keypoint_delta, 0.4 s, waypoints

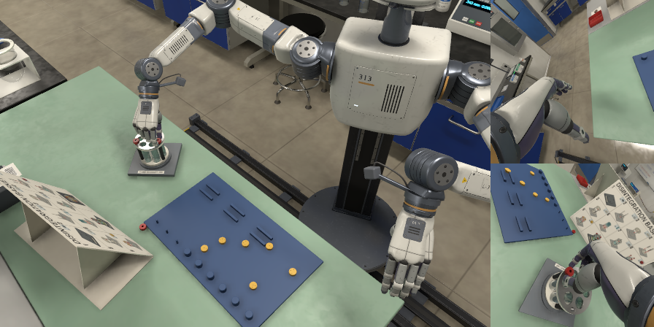R -332 884 922, -1 100 -1, -12 -1 -99, 10, tips 16 29 124, 15 64 126, 7 45 70, -10 41 62, -22 41 56. L 265 778 407, 0 100 0, 36 0 93, 96, tips 15 12 123, 21 -106 124, 4 -106 125, -13 -107 122, -28 -104 102. Base. Camera 1008, -4 74 67, 100 6 0

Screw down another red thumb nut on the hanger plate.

R500500500499500493501500507t484506500i514495500m500500500l500500500 L500500500 B500500500
